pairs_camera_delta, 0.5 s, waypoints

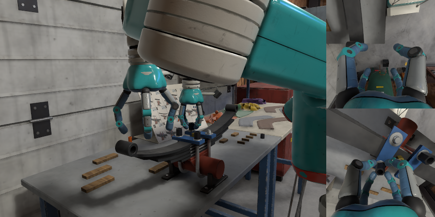R 98 56 860, 3 98 17, -83 12 -55, 30, tips 0 -22 123, 22 0 123, 0 22 123, -22 0 123. L -33 37 511, 4 98 17, 99 -5 10, 77, tips 0 45 123, 45 0 123, 0 -45 123, -45 0 123. Base. Camera 381, -3 -98 -17

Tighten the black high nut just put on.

R: position x=+0 y=+0 z=+0 rotation rx=+0.1 ry=+6.0 rz=+0.9 grip=-13 thumb thumb_x=+0 thumb_y=+7 thumb_z=+0 index index_x=-8 index_y=+0 index_z=+0 middle middle_x=+0 middle_y=-7 middle_z=+0 ring ring_x=+7 ring_y=+0 ring_z=+0 | L: position x=+0 y=+0 z=+0 grip=-1 thumb thumb_x=+0 thumb_y=+0 thumb_z=+0 index index_x=+0 index_y=+0 index_z=+0 middle middle_x=+0 middle_y=+0 middle_z=+0 ring ring_x=+0 ring_y=+0 ring_z=+0 | base forward=+0 left=+0 turn_left=+0.0
